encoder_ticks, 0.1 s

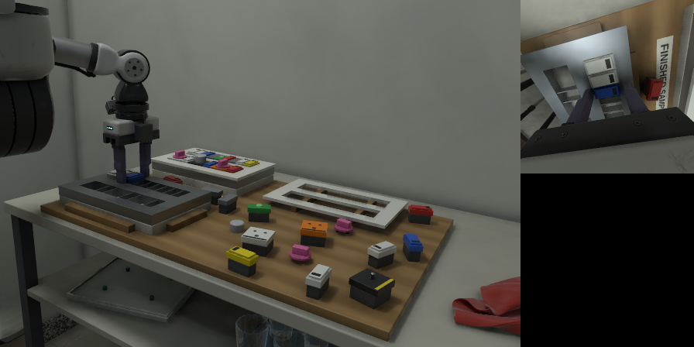R joints -96 106 95 118 78 78 -119, 582 258 69, 0 0 -100, 99 15 0, 54. Torso joints 633. Base. Camera 70 -532 339, 73 62 -27, 66 -75 5
958,3259,3134,3394,2934,2934,692,54,633,0,0,2048

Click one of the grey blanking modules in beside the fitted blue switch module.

959,3260,3133,3393,2932,2936,692,54,634,0,0,2048
